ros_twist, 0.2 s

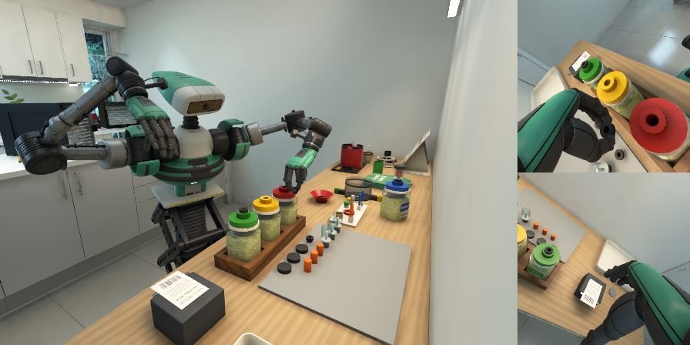R 424 -240 366, 0 -1 -100, 96 27 0, 96, tips 15 -12 123, 21 106 124, 4 106 125, -13 107 122, -28 104 102. L 504 180 194, 0 1 -100, -6 100 1, 18, tips 15 -31 124, 24 -63 125, 6 -64 125, -10 -42 56, -22 -41 51. Base. Camera 1115 -442 491, -77 58 -27, 61 79 -1

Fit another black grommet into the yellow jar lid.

right_twist: {linear: {x: 0.000, y: 0.000, z: 0.000}, angular: {x: 0.00, y: 0.00, z: 0.00}}
right_gripper: {position: 0.096}
right_thumb: {thumb_x: 0.000, thumb_y: 0.000, thumb_z: 0.000}
right_index: {index_x: 0.000, index_y: 0.000, index_z: 0.000}
right_middle: {middle_x: 0.000, middle_y: 0.000, middle_z: 0.000}
right_ring: {ring_x: 0.000, ring_y: 0.000, ring_z: 0.000}
right_little: {little_x: 0.000, little_y: 0.000, little_z: 0.000}
left_twist: {linear: {x: -0.055, y: -0.224, z: 0.054}, angular: {x: -0.02, y: 0.00, z: 0.65}}
left_gripper: {position: 0.003}
left_thumb: {thumb_x: 0.000, thumb_y: 0.000, thumb_z: 0.000}
left_index: {index_x: 0.000, index_y: 0.000, index_z: 0.000}
left_middle: {middle_x: 0.000, middle_y: 0.000, middle_z: 0.000}
left_ring: {ring_x: -0.002, ring_y: -0.006, ring_z: -0.004}
left_little: {little_x: -0.002, little_y: -0.005, little_z: -0.003}
cmd_vel: {linear: {x: 0.000, y: 0.000}, angular: {z: 0.00}}
